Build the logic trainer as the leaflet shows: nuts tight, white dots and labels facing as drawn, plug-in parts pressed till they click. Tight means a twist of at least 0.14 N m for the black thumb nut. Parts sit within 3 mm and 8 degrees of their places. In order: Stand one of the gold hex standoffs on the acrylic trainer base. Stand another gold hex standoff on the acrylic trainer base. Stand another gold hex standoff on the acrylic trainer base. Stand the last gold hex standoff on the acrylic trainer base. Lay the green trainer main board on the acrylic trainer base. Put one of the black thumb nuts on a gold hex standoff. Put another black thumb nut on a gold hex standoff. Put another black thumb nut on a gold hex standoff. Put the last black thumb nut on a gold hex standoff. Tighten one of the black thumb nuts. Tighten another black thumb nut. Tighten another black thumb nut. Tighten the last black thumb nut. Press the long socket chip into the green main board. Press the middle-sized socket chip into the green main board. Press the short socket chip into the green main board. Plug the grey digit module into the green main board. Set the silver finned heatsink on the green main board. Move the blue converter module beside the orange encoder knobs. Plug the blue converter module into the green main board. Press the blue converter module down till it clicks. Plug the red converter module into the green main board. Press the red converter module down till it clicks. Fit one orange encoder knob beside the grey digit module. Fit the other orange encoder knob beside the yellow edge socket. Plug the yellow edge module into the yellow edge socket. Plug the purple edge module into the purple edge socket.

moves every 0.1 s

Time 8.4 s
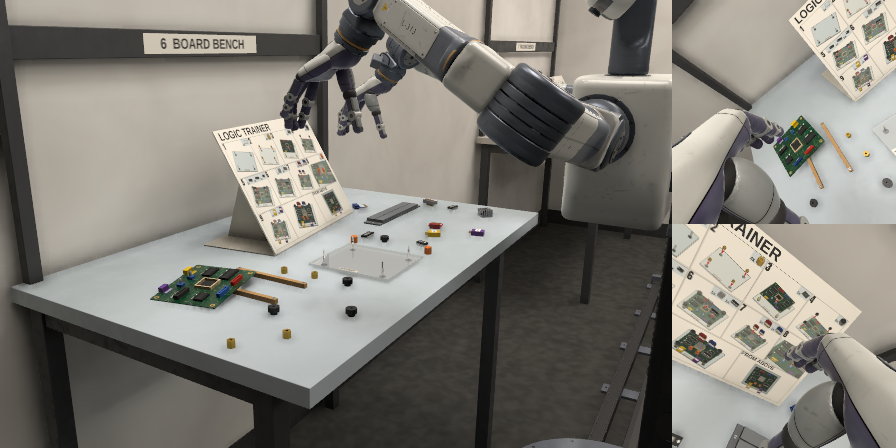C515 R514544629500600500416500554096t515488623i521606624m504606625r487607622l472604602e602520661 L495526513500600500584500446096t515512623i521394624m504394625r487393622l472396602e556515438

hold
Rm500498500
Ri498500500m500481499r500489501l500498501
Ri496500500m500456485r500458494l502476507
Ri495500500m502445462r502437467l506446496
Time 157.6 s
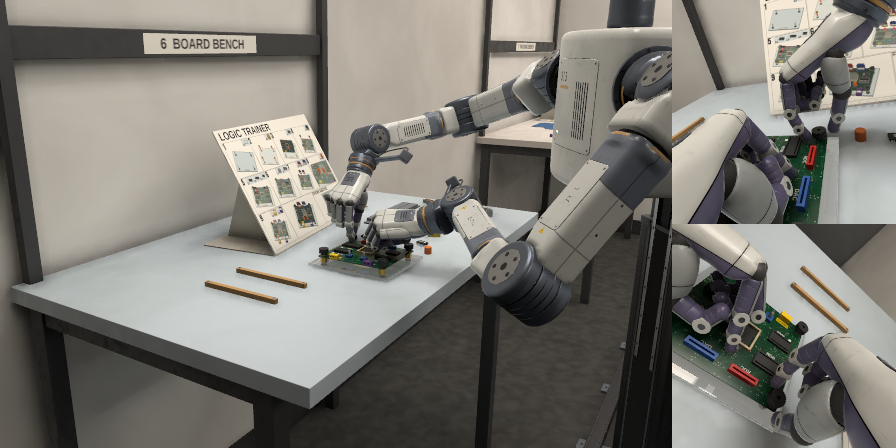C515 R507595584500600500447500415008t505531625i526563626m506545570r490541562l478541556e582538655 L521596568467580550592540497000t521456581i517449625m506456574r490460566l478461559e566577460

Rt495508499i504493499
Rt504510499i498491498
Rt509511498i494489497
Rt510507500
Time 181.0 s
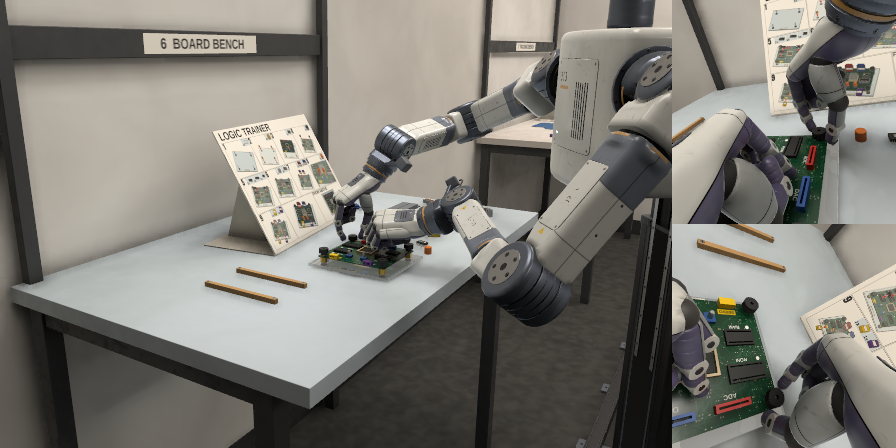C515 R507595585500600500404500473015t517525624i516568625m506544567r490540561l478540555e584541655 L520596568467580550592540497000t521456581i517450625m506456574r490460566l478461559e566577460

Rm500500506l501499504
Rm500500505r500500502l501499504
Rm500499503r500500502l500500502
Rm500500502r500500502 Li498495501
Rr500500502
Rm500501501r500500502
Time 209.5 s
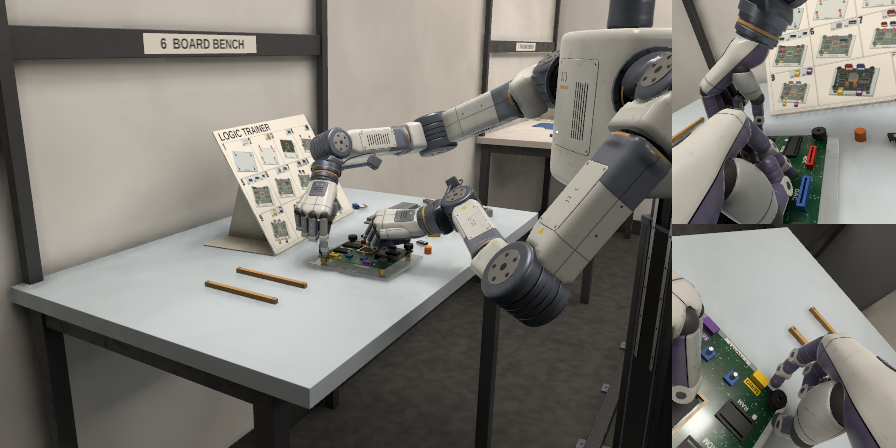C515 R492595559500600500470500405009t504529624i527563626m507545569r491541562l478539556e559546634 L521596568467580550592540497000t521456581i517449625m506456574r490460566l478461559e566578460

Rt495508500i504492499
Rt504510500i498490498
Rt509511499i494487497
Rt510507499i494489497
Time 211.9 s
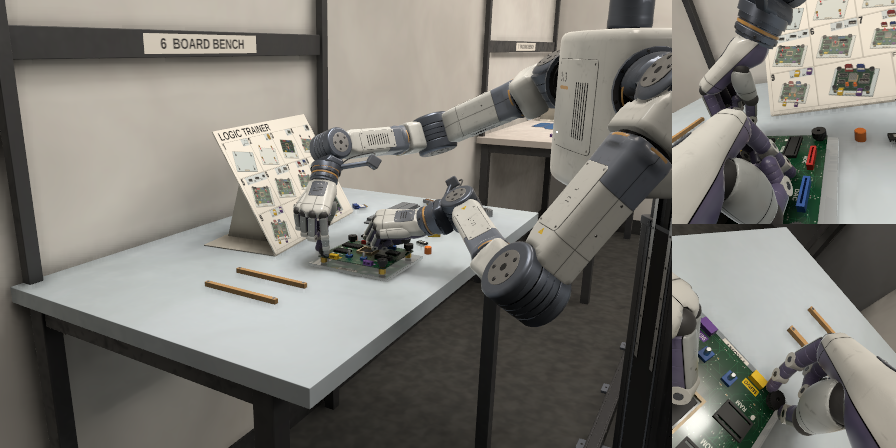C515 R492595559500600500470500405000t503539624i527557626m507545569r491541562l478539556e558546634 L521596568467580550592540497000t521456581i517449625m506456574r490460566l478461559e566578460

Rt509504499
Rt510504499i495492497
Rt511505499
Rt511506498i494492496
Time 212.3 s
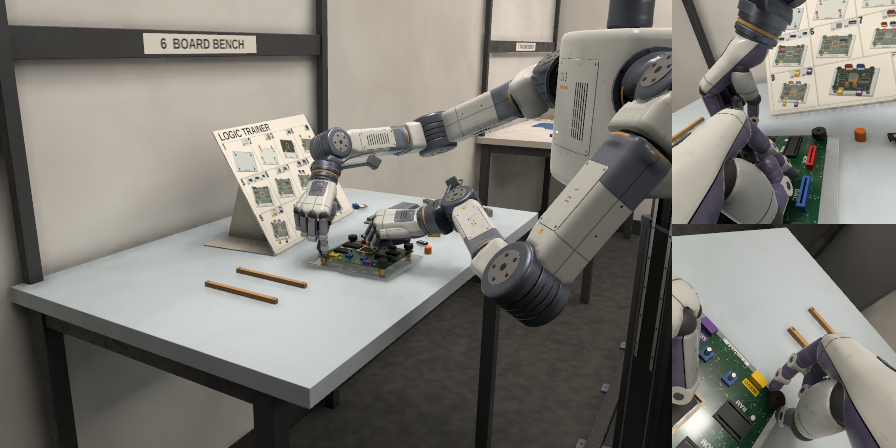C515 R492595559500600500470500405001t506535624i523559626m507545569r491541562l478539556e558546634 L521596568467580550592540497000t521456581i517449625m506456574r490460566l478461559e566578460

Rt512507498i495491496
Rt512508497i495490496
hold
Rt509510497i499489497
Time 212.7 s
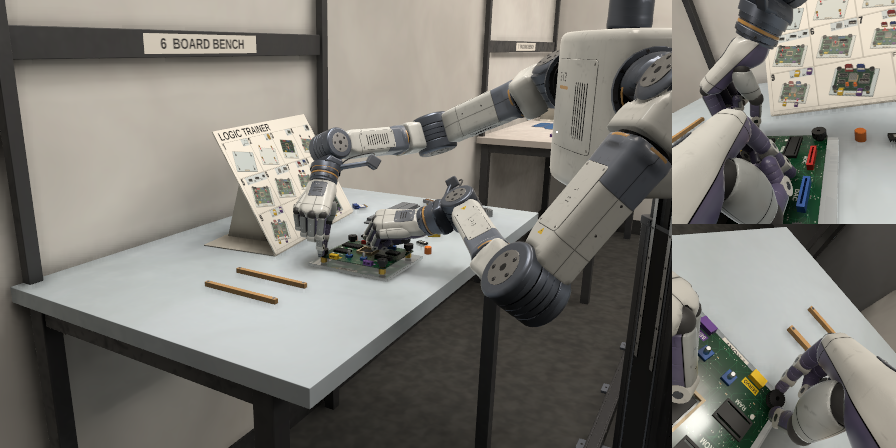C515 R491595559500600500470500405005t512532624i516561626m507545569r491541562l478539556e558546634 L520596568467580550592540497000t521456581i517449625m506456574r490460566l478461559e566578460

Rt505497500i499502500
Rt504494500i499505500
Rt502494500
Rt496497500i505503500
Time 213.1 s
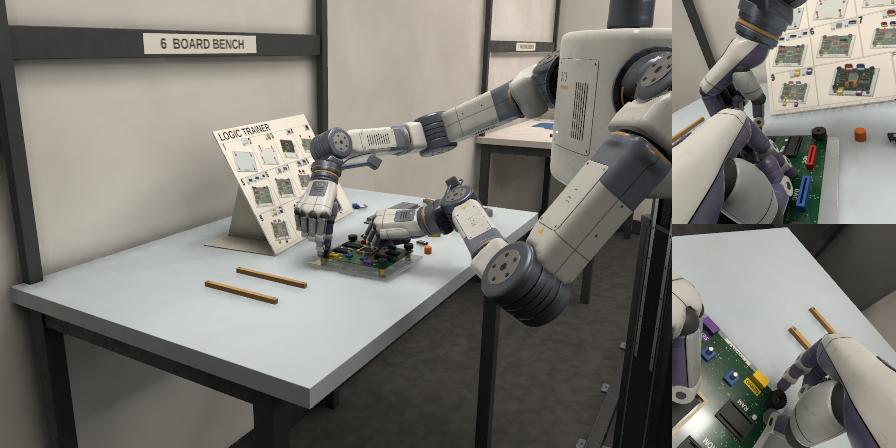C515 R492595559500600500470500405013t516527624i515565626m507545569r491541562l478539556e559546634 L521596568467580550592540497000t521456581i517449625m506456574r490460566l478461559e566578460

Rt489502500i511499500 Li499496500
Rt485506500i513495500
Rt489508500i509493499
Rt497508500i503492499
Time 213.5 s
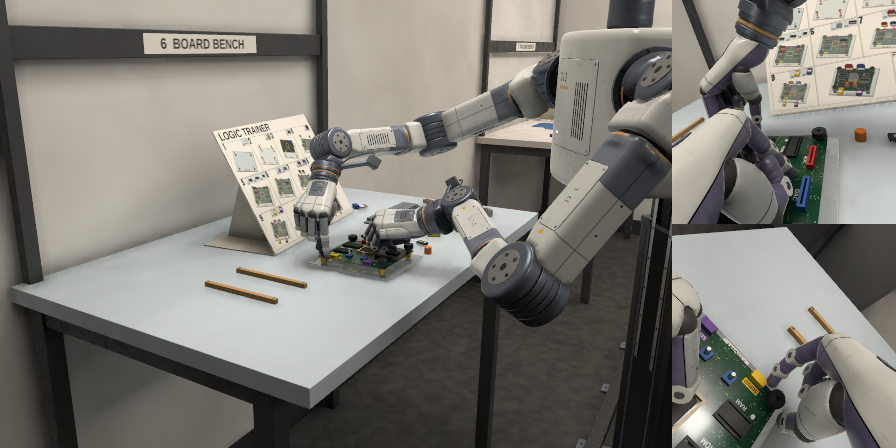C515 R491595559500600500470500405005t501533624i529562626m507545569r491541562l478539556e559546634 L520596568467580550592540497000t521456581i517450625m506456574r490460566l478461559e566578460

R499503501t505510500i497489498
Rt509511499i494487497
Rt509506499i494489497
Rt509505499
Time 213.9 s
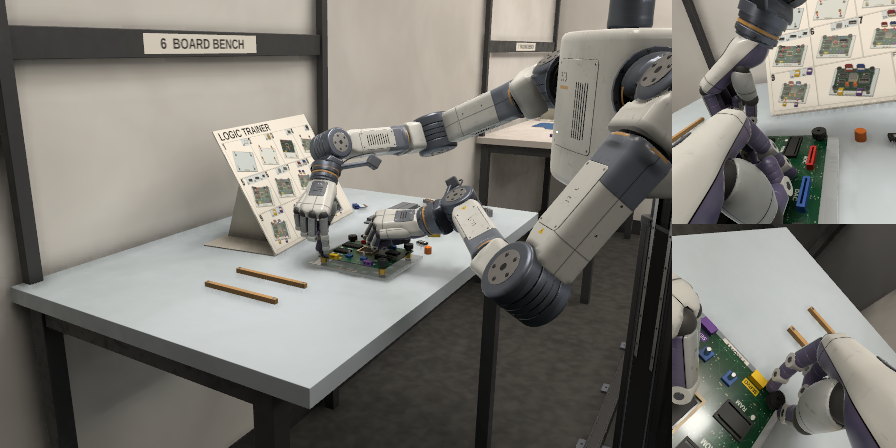C515 R492595559500600500470500405000t504538624i526557626m507545569r491541562l478539556e558546634 L520596568467580550592540497000t521456581i517449625m506456574r490460566l478461559e566578460

Rt510504499i496492497
Rt510505499i495492497
Rt511505498i494492496
Rt511506498i494492496
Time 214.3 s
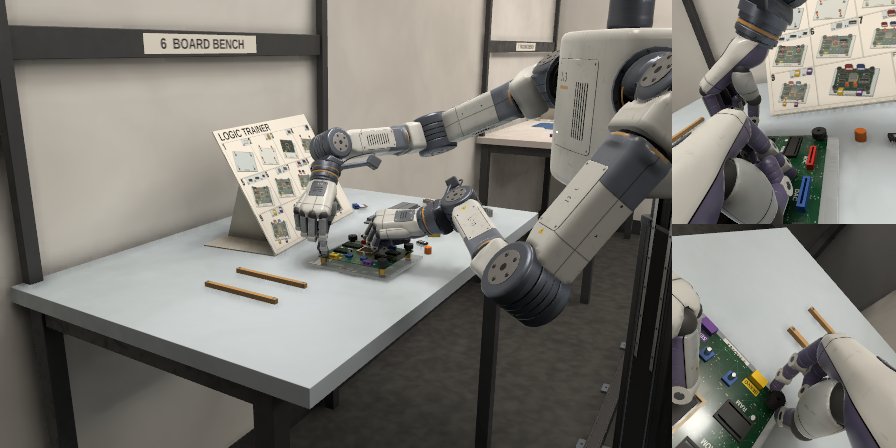C515 R492595559500600500470500405003t507535624i522560626m507545569r491541562l478539556e558546634 L520596568467580550592540497000t521456581i517449625m506456574r490460566l478461559e566578460

Rt512508497i495491496
Rt511509497
Rt510510497i499489497
Rt505498500i499501500 Li498495501
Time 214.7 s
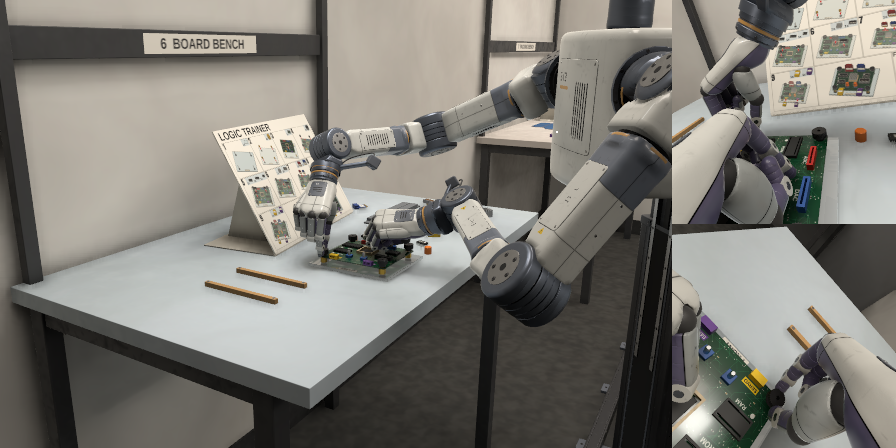C515 R491595559500600500470500405005t513533624i516561626m507545569r491541562l478539556e558546634 L520596568467580550592540497000t521456581i517450625m506456574r490460566l478461559e566578460

Rt504495500i499504500
Rt503494500i499505500
Rt498496500i502503500
Rt491500500i508500500
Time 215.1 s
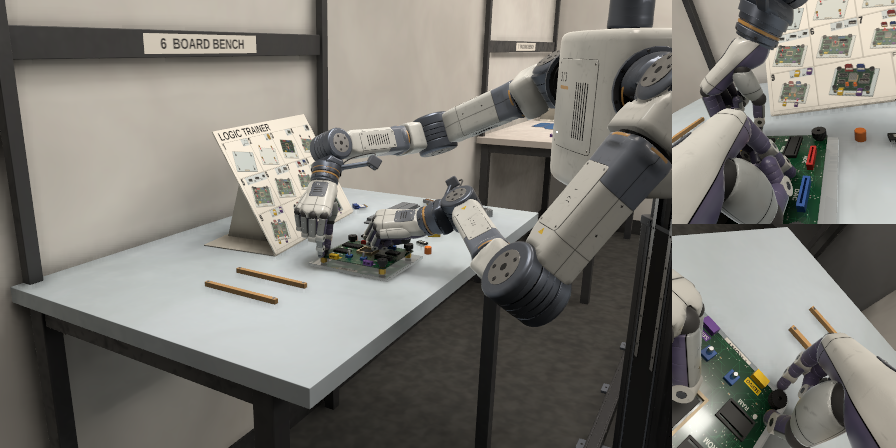C515 R492595559500600500470500405013t514527624i517566626m507545569r491541562l478539556e559546634 L521596568467580550592540497000t521456581i517449625m506456574r490460566l478461559e566578460

Rt486504500i512496500
Rt487507500i512493500
Rt494508500i506493499
Rt502510499i499490498
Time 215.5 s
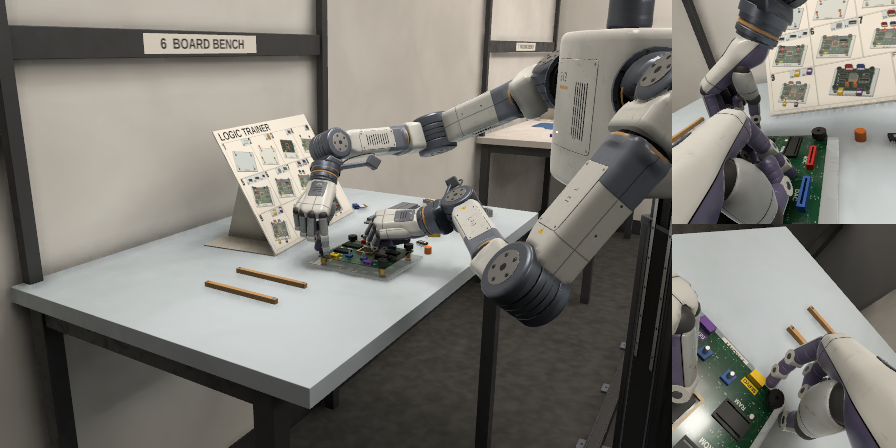C515 R491595559500600500470500405003t501534624i530561626m507545569r491541562l478539556e558546634 L520596568467580550592540497000t521456581i517450625m506456574r490460566l478461559e566578460

Rt508511499i494487497
Rt509510499i494487497
Rt509505500i496492498
Rt509504499i496492497
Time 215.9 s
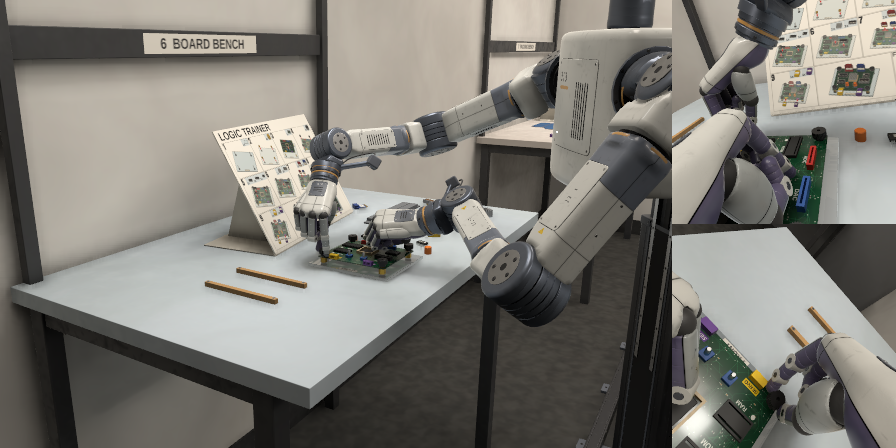C515 R491595559500600500470500405000t504538624i526557626m507545569r491541562l478539556e559546634 L521596568467580550592540497000t521456581i517449625m506456574r490460566l478461559e566578460

Rt510505498i495492496
Rt511505498i495492496
Rt511506498i494492496
Rt511507497i494491496
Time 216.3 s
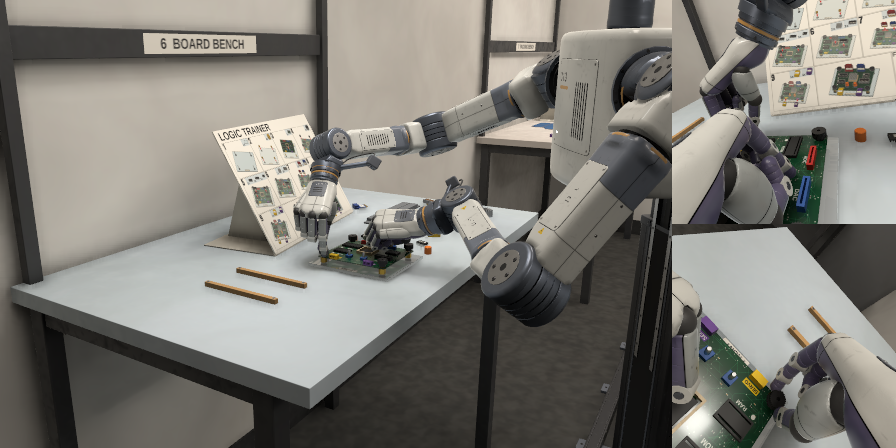C515 R491595559500600500470500405003t508534624i521560626m507545569r491541562l478539556e559546634 L521596568467580550592540497000t521456581i517449625m506456574r490460566l478461559e566578460

Rt511509497
Rt510510497i497489497
Ri500489497
Rt504496500i499502500
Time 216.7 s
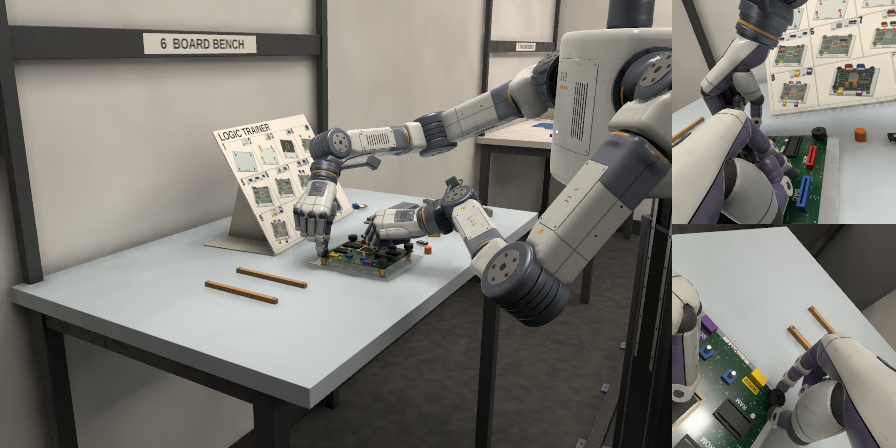C515 R491595559500600500470500405005t514533624i515561626m507545569r491541562l478539556e559546634 L520596568467580550592540497000t521456581i517449625m506456574r490460566l478461559e566578460

Rt503494500i499505499
Rt501494500i501504499
Rt495498500i506502500
Rt488502500i511498500
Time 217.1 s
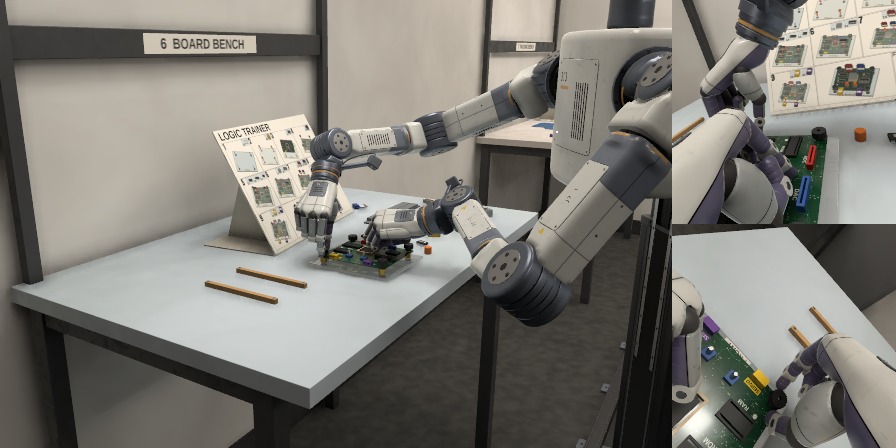C515 R492595559500600500470500405013t512527624i519565626m507545569r491541562l478539556e559546634 L521596568467580550592540497000t521456581i517449625m506456574r490460566l478461559e566578460

Rt486506500i513494500
Rt491508500i509493500
Rt499509500i502492499
Rt506510499i496488497
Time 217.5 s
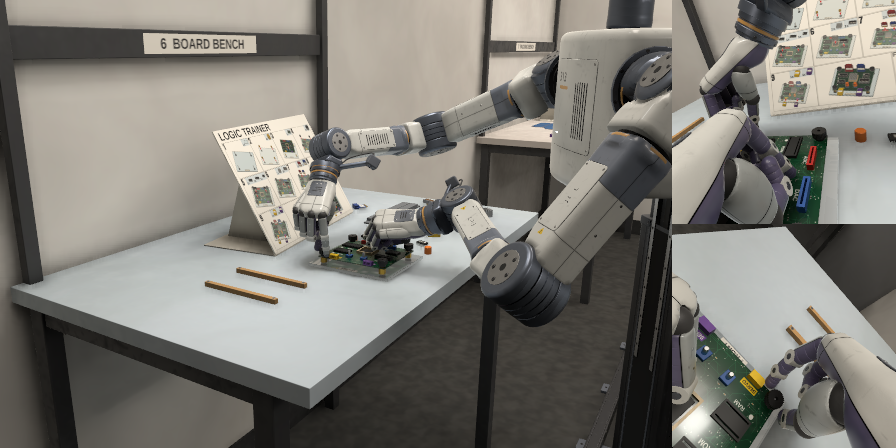C515 R491595558500600500470500405001t502536624i530560626m507545569r491541562l478539556e558546634 L520596568467580550592540497000t521456581i517450625m506456574r490460566l478461559e566578460

Rt509511499i493487497 Li499495501
Rt509505499i494489497
hold
Rt510504499i496492497
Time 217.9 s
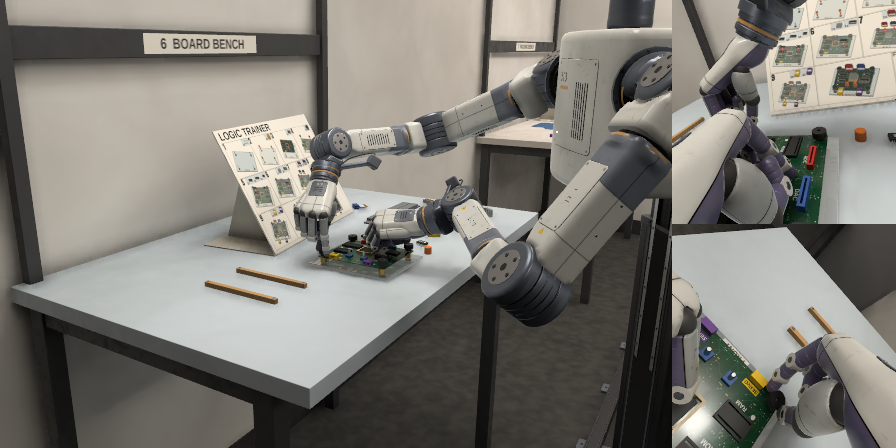C515 R491595559500600500470500405000t504537624i526557626m507545569r491541562l478539556e559546634 L520596568467580550592540497000t521456581i517449625m506456574r490460566l478461559e566578460

Rt510505499i495492497
Rt511506498i494492496
Rt512507498i495492496
Rt512508497i495491496
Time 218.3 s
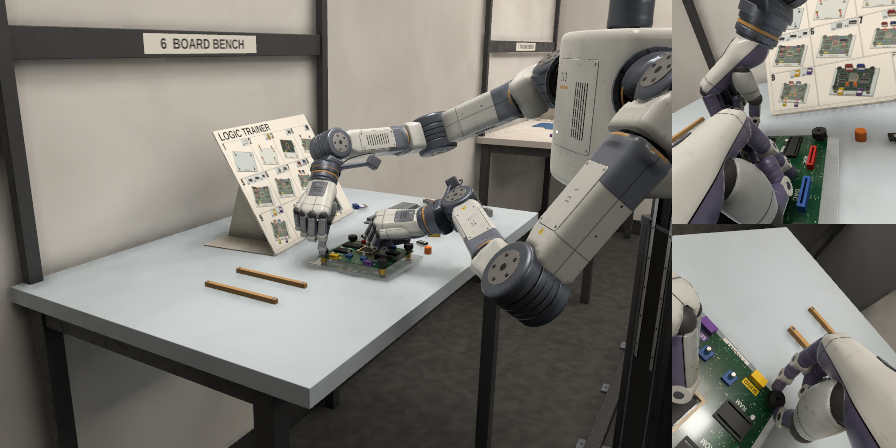C515 R491595559500600500470500405003t508534624i520560626m507545569r491541562l478539556e558546634 L520596568467580550592540497000t521456581i517449625m506456574r490460566l478461559e566578460

Rt511509497 Li498495501
Rt510510497i498489497
Rt505497500i498501500
Rt504494500i499504500
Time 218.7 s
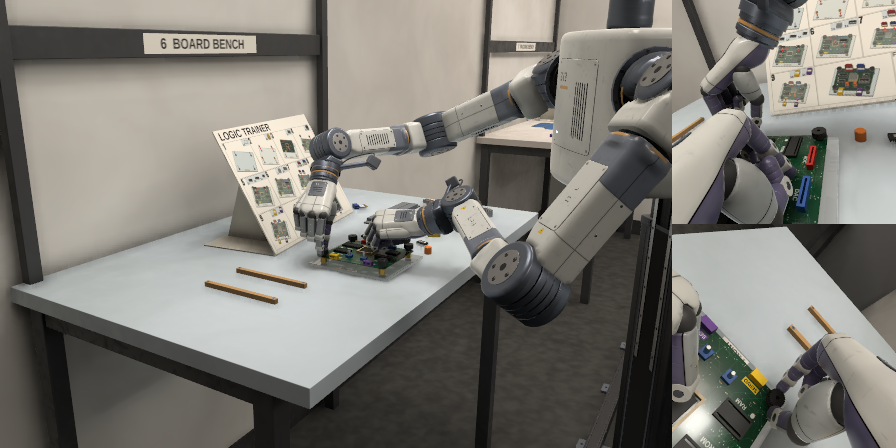C515 R491595559500600500470500405007t514531624i515562626m507545569r491541562l478539556e559546634 L520596568467580550592540497000t521456581i517449625m506456574r490460566l478461559e566578460

Rt502494500i499505500
Rt497497500i504503500
Rt490501500i509500500
Rt486505500i513495500
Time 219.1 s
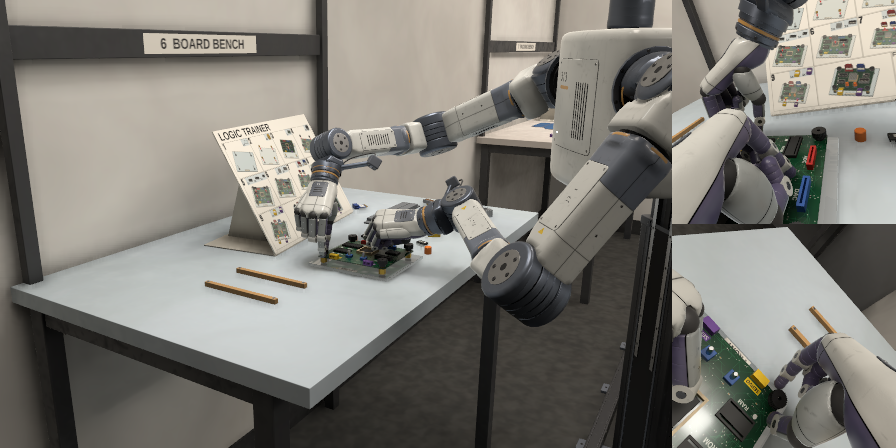C515 R492595559500600500470500405012t509528624i522565626m507545569r491541562l478539556e559546634 L521596568467580550592540497000t521456581i517449625m506456574r490460566l478461559e566578460

Rt487507500i511493500
Rt495508500i505492499
Rt504510500i498490498
Rt509511499i494487497
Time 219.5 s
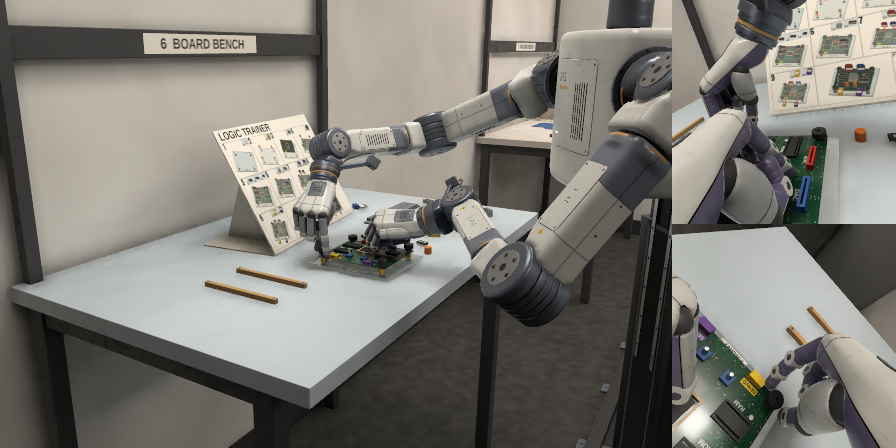C515 R491595558500600500470500405000t503538624i528557626m507545569r491541562l478539556e558546634 L520596568467580550592540497000t521456581i517449625m506456574r490460566l478461559e566578460

Rt510507499i494489497
hold
Rt510504499i496492497
Ri495492497
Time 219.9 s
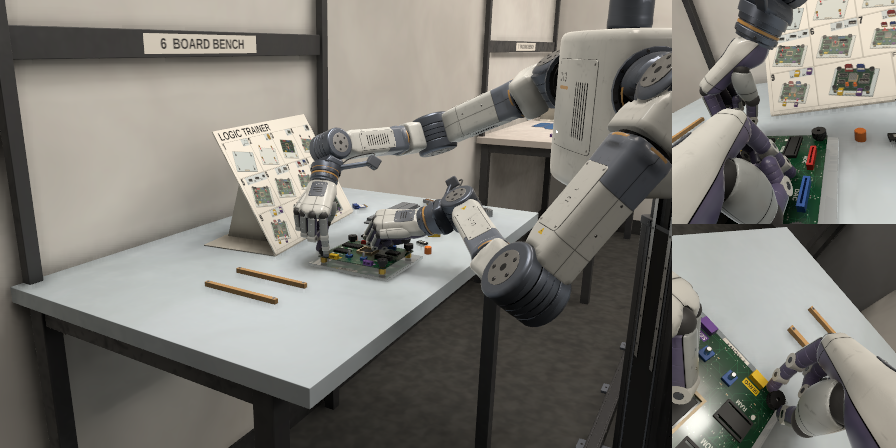C515 R491595559500600500470500405000t505537624i526557626m507545569r491541562l478539556e559546634 L521596568467580550592540497000t521456581i517449625m506456574r490460566l478461559e566578460

Rt511505498i494492496
Rt511506498i494492496
Rt512508497i495491496
Rt511509497i496490496
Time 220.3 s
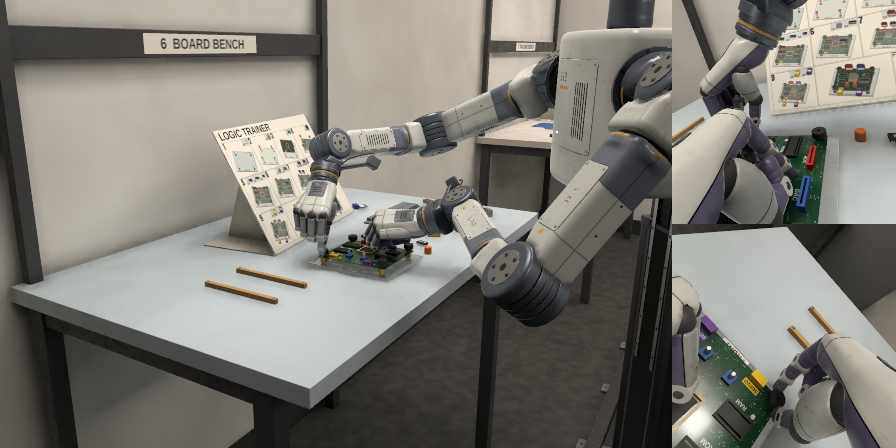C515 R491595559500600500470500405004t510533624i518561626m507545569r491541562l478539556e558546634 L520596568467580550592540497000t521456581i517449625m506456574r490460566l478461559e566578460

Rt510510497
Rt505498500i498501500
Rt504496500i500503500
Rt503494500i499505500
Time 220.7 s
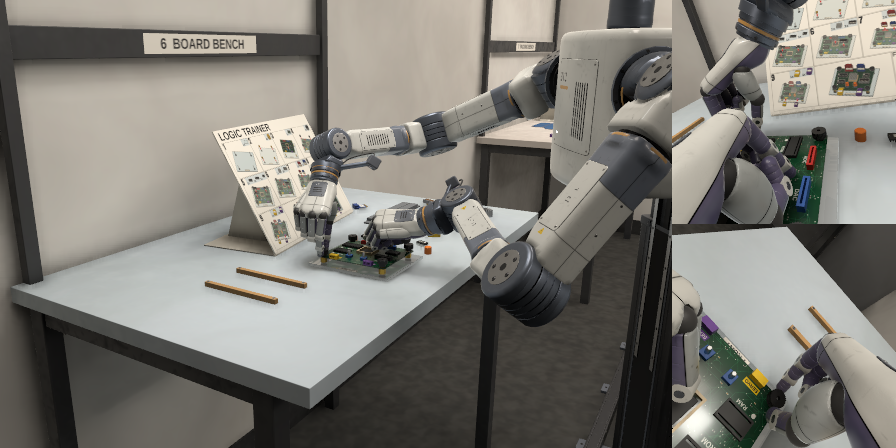C515 R492595559500600500470500405009t515530624i515563626m507545569r491541562l478539556e559546634 L521596568467580550592540497000t521456581i517449625m506456574r490460566l478461559e566578460

Rt500496500i502503500
Rt493499500i507501500
Rt487503500i512497500
Rt486507500i512494500 Li499496500
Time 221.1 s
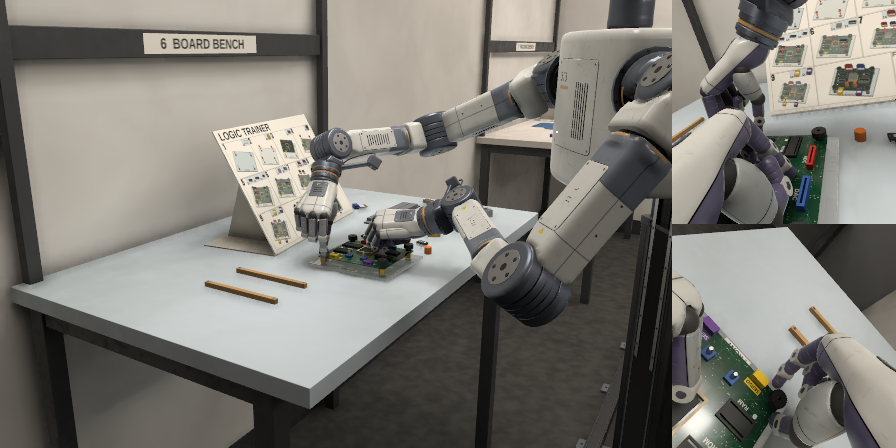C515 R492595559500600500470500405011t506529624i525564626m507545569r491541562l478539556e559546634 L521596568467580550592540497000t521456581i517449625m506456574r490460566l478461559e566578460

Rt492508500i508493500
Rt500509500i500491499
Rt507511499i495487497
Rt509511498i493487496
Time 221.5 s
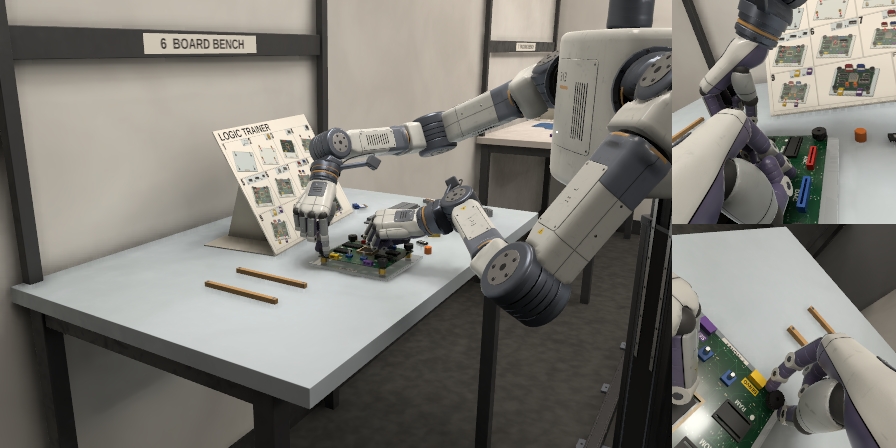C515 R491595559500600500470500405000t503538624i527557626m507545569r491541562l478539556e558546634 L520596568467580550592540497000t521456581i517450625m506456574r490460566l478461559e566578460

Rt509505499i496492497
Ri496492497
Rt510504499i496492497
Rt511505498i495492496
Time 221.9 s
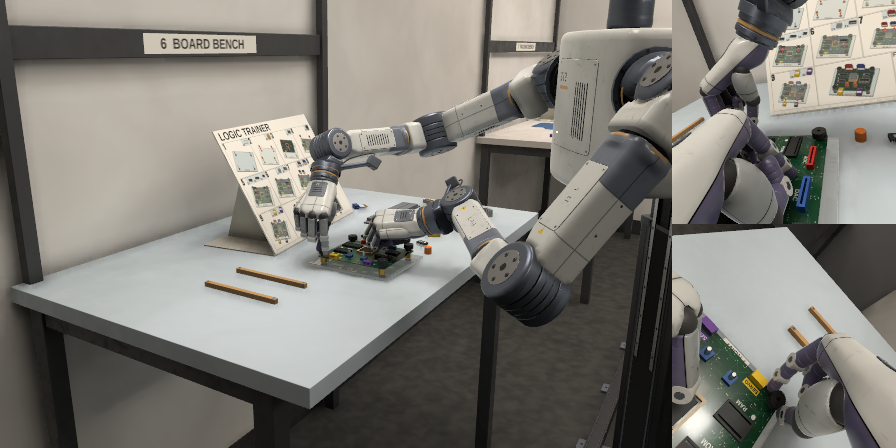C515 R491595559500600500470500405000t505536624i525558626m507545569r491541562l478539556e559546634 L520596568467580550592540497000t521456581i517450625m506456574r490460566l478461559e566578460

Rt511506498i494492496
Rt511507497i494491496
Rt511508497i495490496
Rt511509497
